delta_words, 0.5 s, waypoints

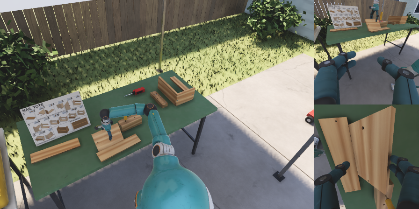R -304 1244 996, -6 99 10, -54 -12 83, 93, tips 0 -49 146, 12 61 145, -12 61 145. L -356 1266 284, -5 26 96, 100 4 5, 50, tips 0 34 146, 12 -33 146, -12 -33 146. Base. Camera 1359, 3 68 73, 100 -5 0

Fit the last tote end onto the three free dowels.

R right 2 down 9 near 1 tipnear 6 tipright 4 close 21t500502500i500483502m500482502 L up 1 tipaway 0 open 1t500500500i500499500m500500500 B500500500
